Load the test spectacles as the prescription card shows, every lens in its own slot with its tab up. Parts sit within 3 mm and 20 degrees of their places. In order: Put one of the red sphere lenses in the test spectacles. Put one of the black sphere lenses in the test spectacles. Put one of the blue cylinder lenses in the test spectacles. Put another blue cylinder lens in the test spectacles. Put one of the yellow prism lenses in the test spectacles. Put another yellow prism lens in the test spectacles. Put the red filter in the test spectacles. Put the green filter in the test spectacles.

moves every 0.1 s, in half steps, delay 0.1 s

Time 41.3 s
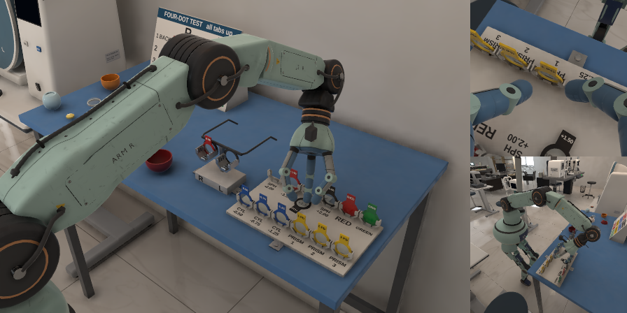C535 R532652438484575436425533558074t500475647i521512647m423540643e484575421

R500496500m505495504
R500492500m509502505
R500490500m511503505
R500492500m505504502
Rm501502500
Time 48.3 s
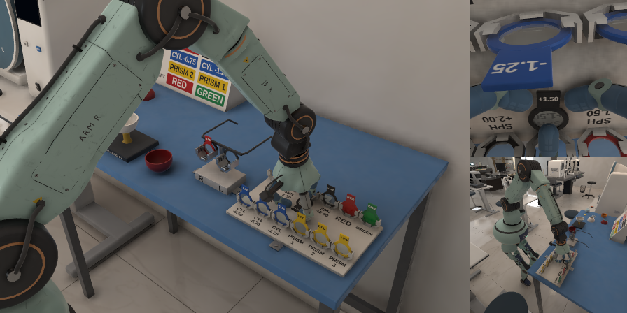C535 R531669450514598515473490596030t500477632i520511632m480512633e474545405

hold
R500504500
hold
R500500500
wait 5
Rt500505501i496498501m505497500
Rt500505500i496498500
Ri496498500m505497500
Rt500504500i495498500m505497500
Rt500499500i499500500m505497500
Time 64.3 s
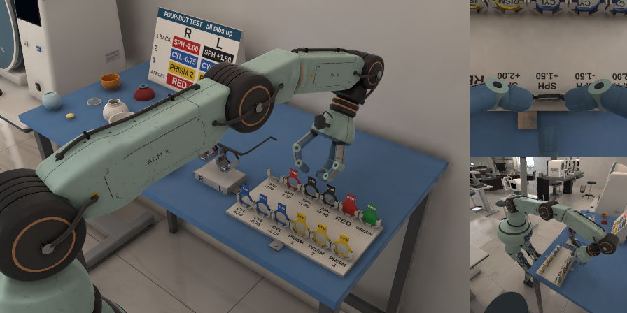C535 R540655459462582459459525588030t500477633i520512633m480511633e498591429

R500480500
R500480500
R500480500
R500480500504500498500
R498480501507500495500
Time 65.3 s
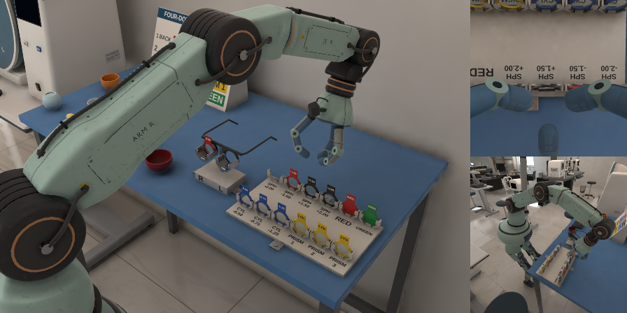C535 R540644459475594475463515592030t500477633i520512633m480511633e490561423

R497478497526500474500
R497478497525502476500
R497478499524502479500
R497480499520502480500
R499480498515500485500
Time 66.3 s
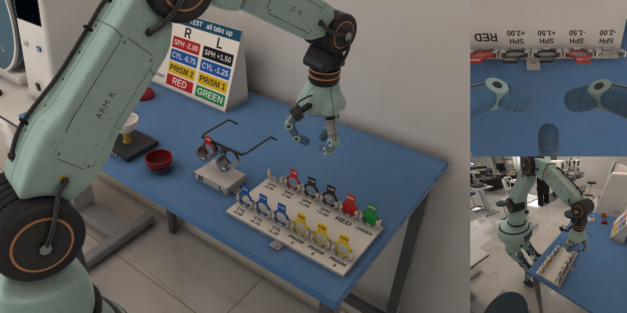C535 R540635459500600501466499594030t500477633i520512633m480511633e476538411

hold
hold
Rt500498502i502501502m498501502
Rt500486510i513507510m487507510
Rt500466516i531518516m469518516
Rt500452512i544525512m456525512
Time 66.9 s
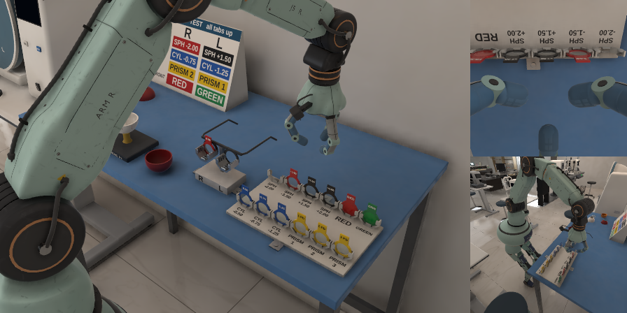C535 R540635459500600501466499594060t500462644i533519644m467519643e476538411

Rt500457503i538522503m462522503
Rt500474498
hold
Rm497502499
hold
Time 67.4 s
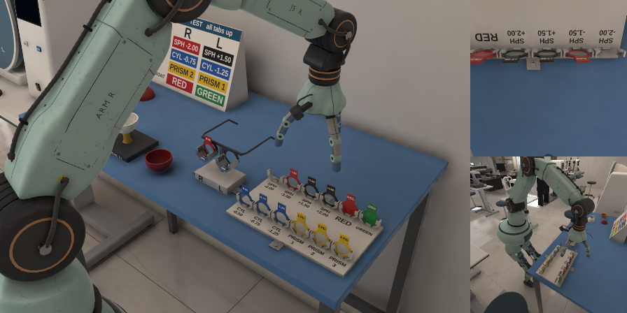C535 R540635459500600501466499594142t500418647i570540647m429541646e476538411

Rt500503500i496498501m505497501
Rt500519505i482490505m508496502
Rt500526507i482490505m508496502
Rt500526505i482490504m508496501
Rt500523503i482490502m507496501
Rt500516500i482489500m506496500
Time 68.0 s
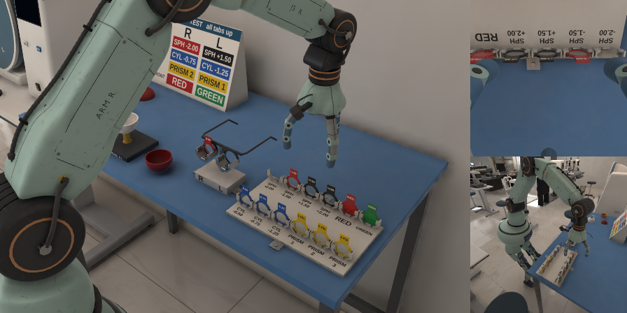C535 R540635459500600501466499594101t500449654i548528652m440535648e476538411

Rt500512499i482489499m506496499
Rt500508498i485491498m505497499
Rt500509497i488493497m506497499
Rt500510496i492495497m506496499
Rt500511495i494497497m506497499
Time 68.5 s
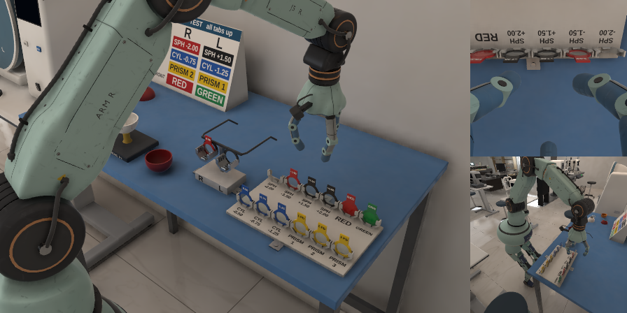C535 R540635459500600501466499594065t500467651i526515649m450529647e476538411

Rt500508496i496498497
hold
R500508500t500502499
R500522500
R500538500
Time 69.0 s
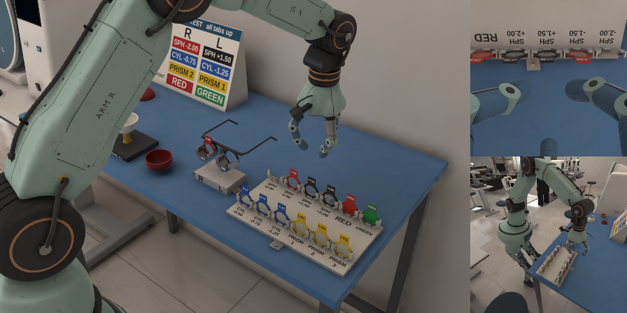C535 R540637459500600501466499594054t500475647i522513646m453527647e476538412

R500554500
R500556500
R500544500
R500526500
hold
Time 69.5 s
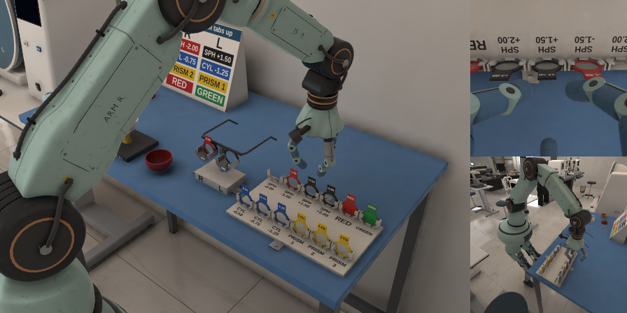C535 R540649459500600501466499594053t500475647i522513646m453527647e480543414

hold
hold
R499510498501498497500
R498522496503496497500
R501524497503496497500
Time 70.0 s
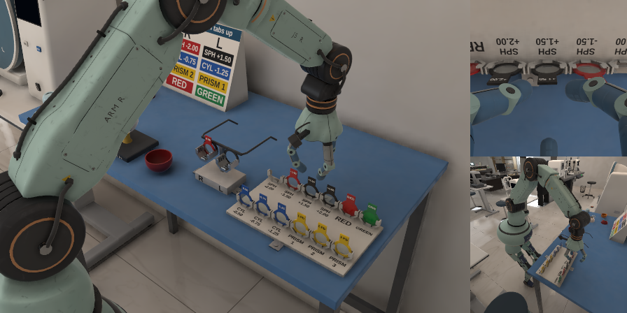C535 R540651459501600502464499593053t500475647i522513646m453527647e480543414

R501522497
R500516500
R500510500
R500506500
hold
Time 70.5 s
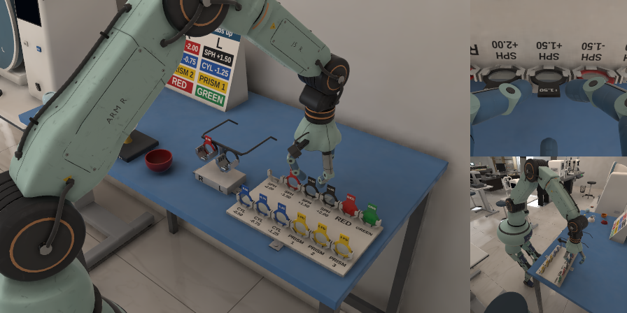C535 R540655459502600502464498593053t500475647i522513646m453527647e481544415

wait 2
Rt500508500i493496500
hold
Rt500506500
hold
Rt500502500i497497500
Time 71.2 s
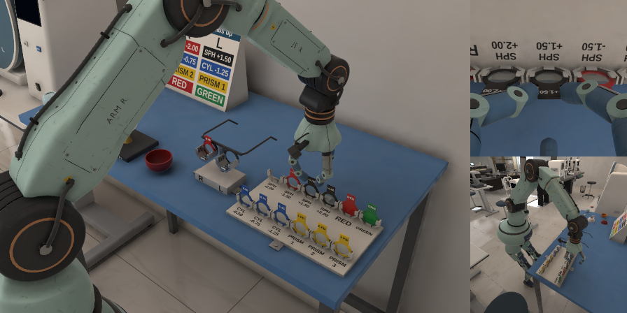C535 R540655459502600502464498593045t500482647i516510647m453527647e481544415

Rt500503499i496496499
Rt500504499i495495499
Rt500505498i495494497
Ri495494496
Rt500505497i495493495
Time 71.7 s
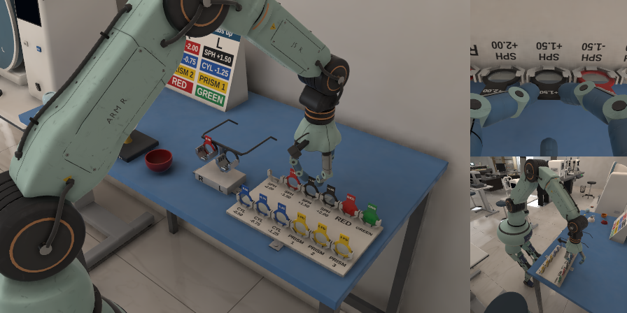C535 R540655459502600502464498593044t500482647i515509647m453527647e481544415

hold
hold
R500484500
R498464501
R488446503
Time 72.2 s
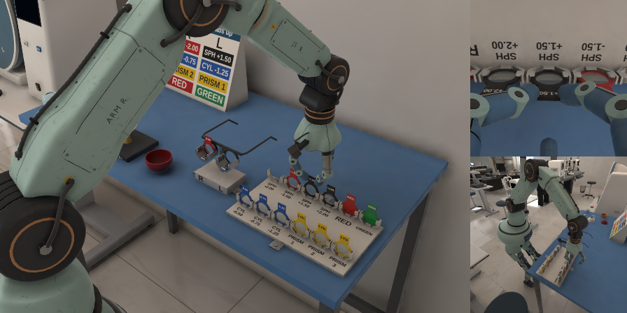C535 R540653459502600502464498593043t500482646i515509646m453527647e479542414

R476436504
R451436508
R430442511
R417452514
R411464517501498502500
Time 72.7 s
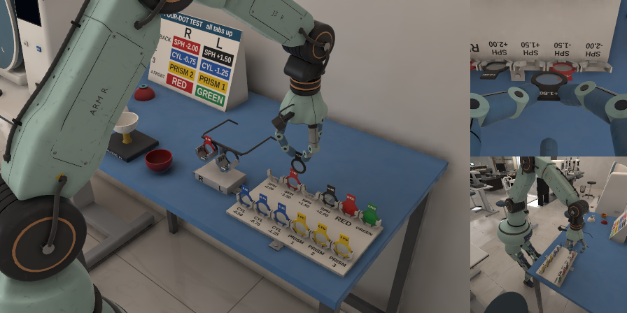C535 R528637461502600503464498593043t500482646i515509646m453527647e467531409

R408474520
R407482523
R406490526498498501500
R410498528
R427512534
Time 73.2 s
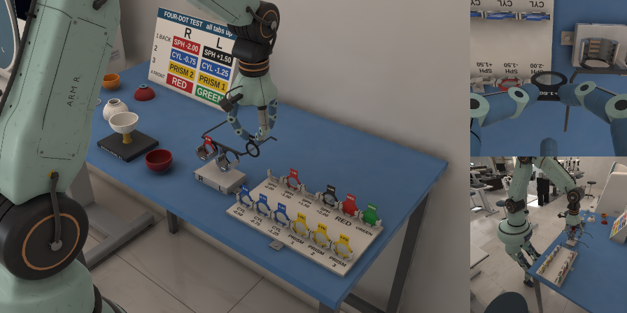C535 R502631467502600502462499593043t500482646i515509646m453527647e453524407

R451524532
R476528526
R495524519
R502514510
hold
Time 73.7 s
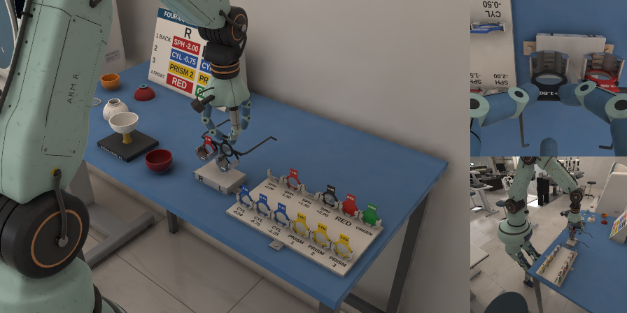C535 R493637474502600502462499593043t500482646i515509646m453527647e453526411

hold
hold
hold
R506502504498500501500
R510506509496500500500
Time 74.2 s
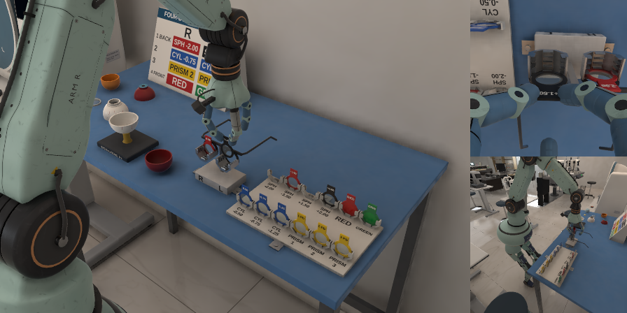C535 R494637474501600502462499593043t500482646i515509646m453527647e454527412

R508510508
R502514504498502501500
R500514500
R500516500
R500518500
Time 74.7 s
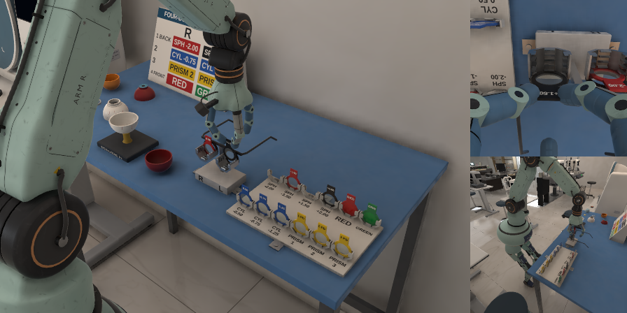C535 R495641475501600500463500593043t500482646i515509646m453527647e455529414

R500516500
R500510500
hold
hold
hold
Rt500491500i508505499
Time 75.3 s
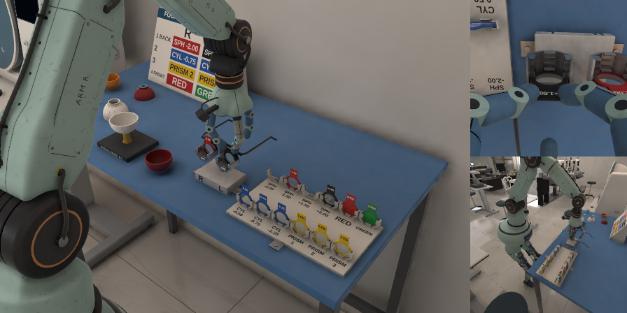C535 R495643475501600500463500593043t500482646i515509646m453527647e456530415

Rt500487499i507504498
Rt500488499i507504499
Rt500496500i505503501
Rt500503501i501501502
Rt500505501i500499502
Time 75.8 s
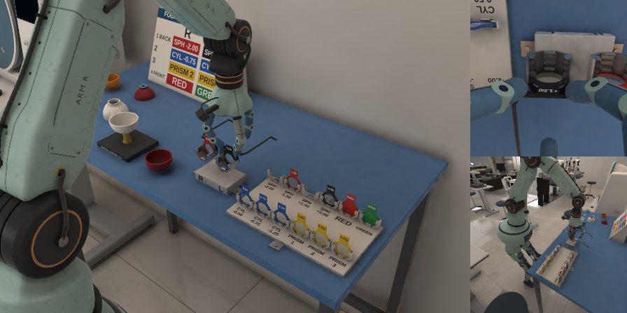C535 R495643475501600500463500593057t500471646i523514645m453527647e456530415

Ri498499501
hold
hold
hold
R500488500
R501478497
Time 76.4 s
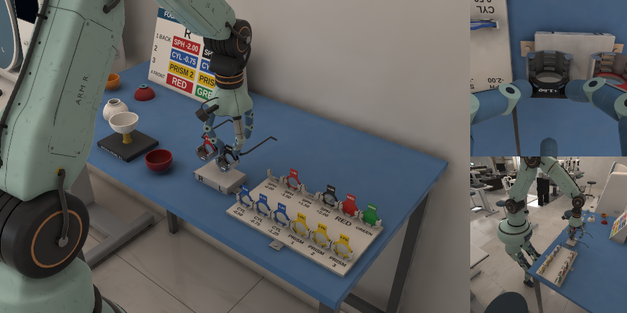C535 R495643475501600500463501593053t500475646i521513646m453527647e456529415

R511474480
R522480460
R535494441
R543510429501502502500
R545522424501504502500
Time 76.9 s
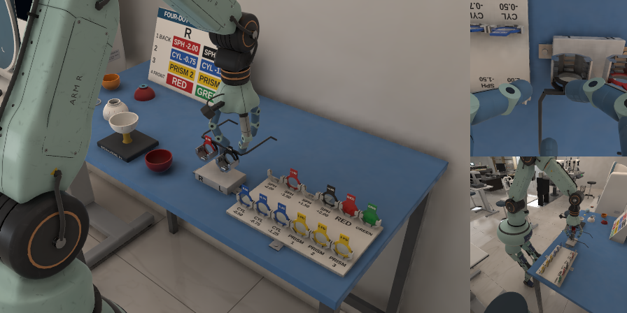C535 R500639465501600500463500593053t500475646i521513646m453527647e456526408

R544530426
R538536433500502500500
R534538442
R525538458
R516534476
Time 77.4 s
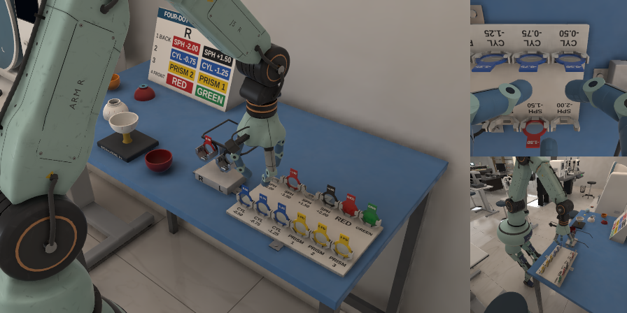C535 R511648447500600501465499594053t500475646i521513646m453527647e463527405

R504530489
R500528496
R500520500
R500514500
hold
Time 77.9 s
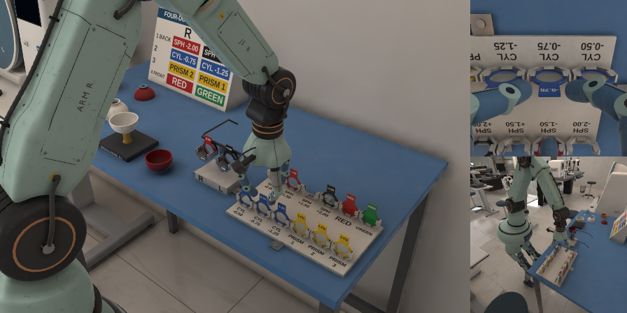C535 R513655445500600501465499594053t500475646i521513646m453527647e466530407

hold
hold
Rt500508500i494496500
hold
hold
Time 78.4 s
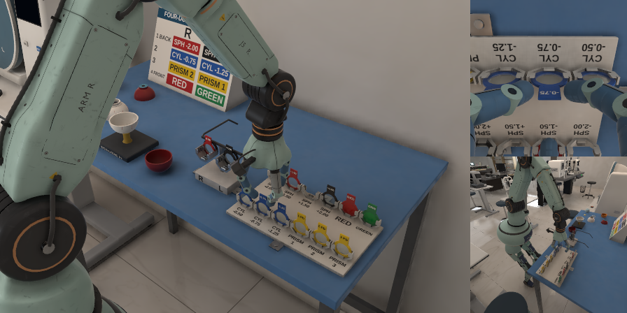C535 R513656445500600501465499594047t500481646i518510647m453527647e466530407

Rt500502500
Rt500502500i496497500
Rt500503500i495496499
Ri494495499
Rt500504499i494494497
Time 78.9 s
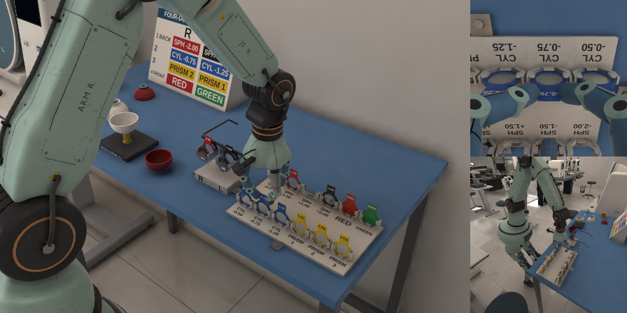C535 R513656445500600501465499594044t500482647i515510648m453527647e466530407

Rt500504498i494493496
Rt500505497i494493495
hold
hold
R500484500
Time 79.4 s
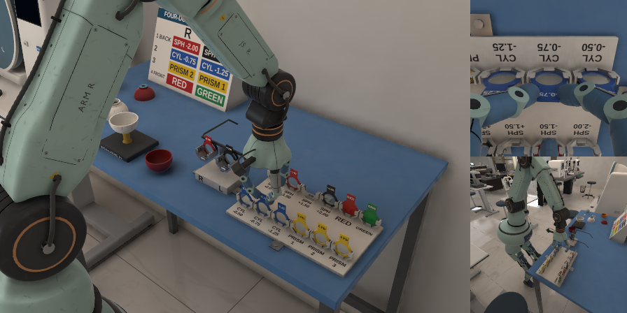C535 R513656445500600501465499594043t500482647i514509646m453527647e466530407

R499466503
R492448508
R483438516
R468436531
R453442547500498500500
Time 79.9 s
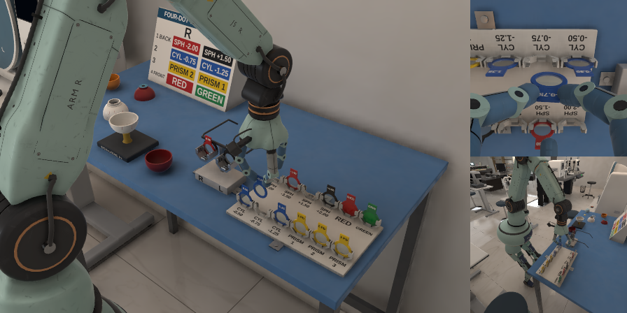C535 R509642449501600501465499594043t500482647i514509646m453527647e458524403

R442452558502498499500
R438462564502498499500
R437474567500496500500
R437482571502496499500
R437492571
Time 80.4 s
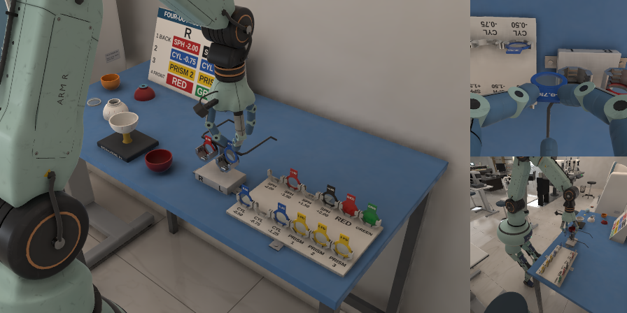C535 R492632466502600502462499593043t500482647i514509646m453527647e450522404

R440500572
R452514565
R466524552
R482526534503498501500
R495522518
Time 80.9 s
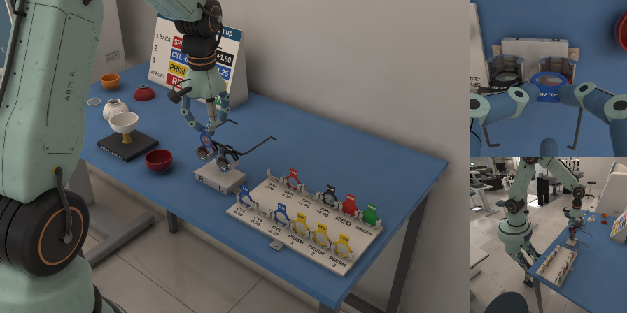C535 R480636481502600502462499592043t500482647i514509646m453527647e449526413

R500514509
hold
hold
hold
R505502502498500501500
R508506508
